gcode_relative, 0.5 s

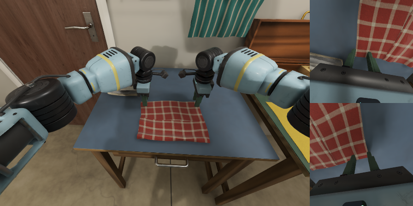R 661 -166 809, 0 -1 -100, 100 0 0, 34. L 653 71 809, 0 0 -100, -100 -1 0, 34. Base. Head 3 46. Camera 217 4 1241, 70 4 -72, 5 -100 0

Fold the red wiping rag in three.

T1 G91 G1 X0.6 Y2.0 Z-8.1
T2 G91 G1 X-1.5 Y0.5 Z-7.3
